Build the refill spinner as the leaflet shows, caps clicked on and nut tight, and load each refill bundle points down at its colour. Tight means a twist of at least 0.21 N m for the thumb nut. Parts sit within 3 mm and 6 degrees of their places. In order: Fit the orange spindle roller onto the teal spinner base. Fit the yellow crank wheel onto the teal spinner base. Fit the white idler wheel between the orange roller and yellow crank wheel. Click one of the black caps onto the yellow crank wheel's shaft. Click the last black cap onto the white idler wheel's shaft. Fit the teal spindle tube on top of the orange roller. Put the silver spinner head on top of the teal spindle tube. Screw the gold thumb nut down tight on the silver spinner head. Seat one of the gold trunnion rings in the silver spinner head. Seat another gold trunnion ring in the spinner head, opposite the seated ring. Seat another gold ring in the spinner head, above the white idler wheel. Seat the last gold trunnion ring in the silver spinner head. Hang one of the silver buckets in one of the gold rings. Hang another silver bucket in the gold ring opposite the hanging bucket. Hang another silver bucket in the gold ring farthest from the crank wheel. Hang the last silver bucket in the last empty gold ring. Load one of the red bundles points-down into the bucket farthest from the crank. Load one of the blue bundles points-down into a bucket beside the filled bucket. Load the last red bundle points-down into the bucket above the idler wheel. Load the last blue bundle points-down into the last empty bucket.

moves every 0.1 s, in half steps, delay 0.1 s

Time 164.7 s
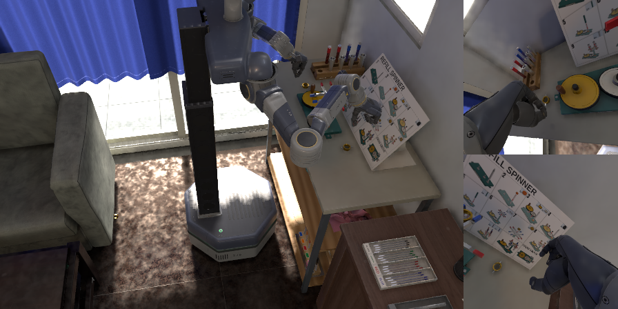C549 R617763517500600500599500515032t515515624i515579625m506543575r490540566l479539559e549720446 L569786620499600500415499447000t515458624i517448626m506456571r490460563l479461557e521758676

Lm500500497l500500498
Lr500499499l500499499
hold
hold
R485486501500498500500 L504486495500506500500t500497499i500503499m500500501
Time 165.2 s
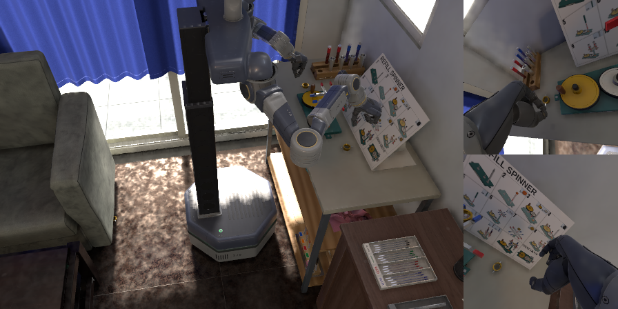C549 R617763517500600500599500515032t515515624i515579625m506543575r490540566l479539559e549720446 L569786620499600500415499447000t515459624i517448626m506456567r490459560l479460554e521758676

R470472503 L511472487500512500500t500506500i499494501m500500502r500500502l500500502
R455456504500496500500 L517456478500518500500t500520500i498480501m500500505
R445444508500492500500 L523446476500524500500t500526500i498474500m500500506r500500502e552464502
R441442506500490500500 L525442474501530498500i499479499m500501504r500500502l500500502e553432517
R446448506500492500500 L525442474501532498500m500500502r500500502e547416524
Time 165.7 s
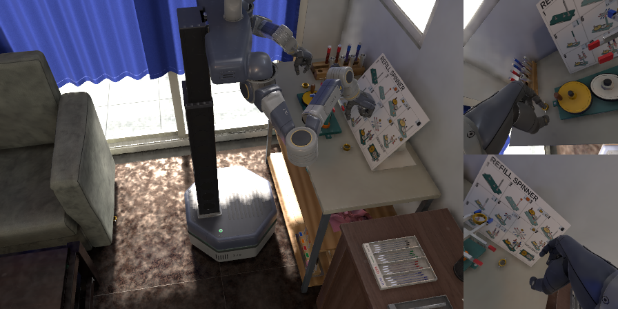C549 R609754518500600500598500519032t515515624i515579625m506543575r490540566l479539559e545716445 L573777616499600500409499459017t515475625i515431627m506456572r490459562l479460556e530754675

R458470505499494502500 L523444476498532499500t500503500i500497500r500500502l500500502e535412522
R475494505 L523446476498532499500r500500502e522432516
R489504503 L523446476500532500500l500501501e520456504
R496502501 L525444474500530500500e521468500
L525442474498530499500e521472494
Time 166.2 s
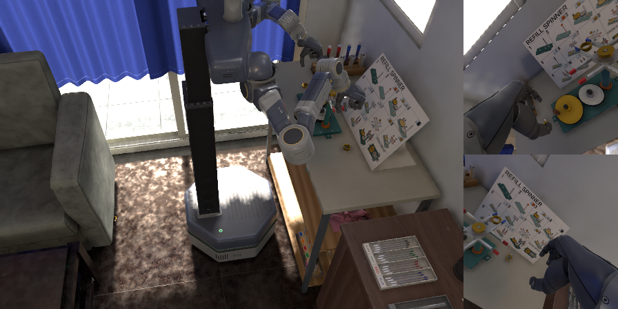C549 R599747519500600499597500523032t515515624i515579625m506543575r490540566l479539559e541713443 L581762609500600501401500489032t515485624i515420626m506456574r490459565l478460559e539734679

R498498499 L523448476498526499500t500499500i500501499l501501501e518476495
L516472482498520499500
L509496490500512500500
hold
L498502499499502497500
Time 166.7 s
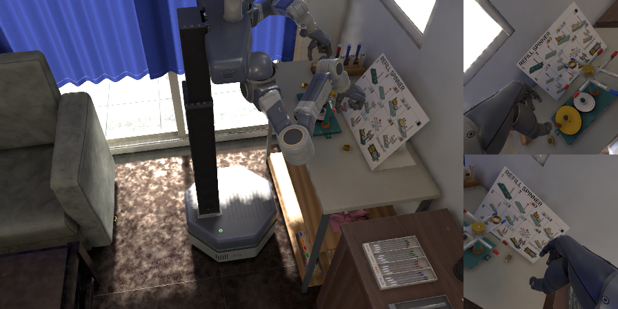C549 R599747519500600499597500523032t515515624i515579625m506543575r490540566l479539559e540713443 L586752603499600500401499510031t515485624i515422625m506456574r490459566l479461560e544729677

L497500501
L497500501500500500500
hold
hold
L497498501 B498499503
